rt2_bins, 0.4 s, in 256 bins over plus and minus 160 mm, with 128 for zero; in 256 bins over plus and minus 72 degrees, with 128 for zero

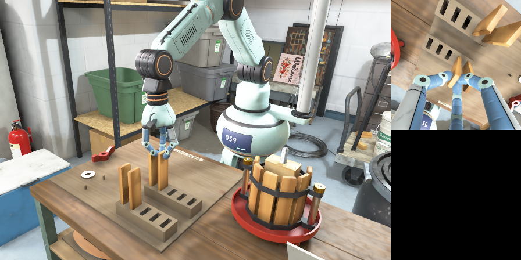R 589 23 160, -1 8 -100, 3 -100 -8, 7, tips 0 -16 146, 5 7 143, -7 7 143. Base. Camera 1121 528 549, -74 -54 -39, -60 80 4

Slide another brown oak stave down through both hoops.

0 123 136 176 128 128 143 255 128 128 128 128 128 128 128 128 128 128 128 128
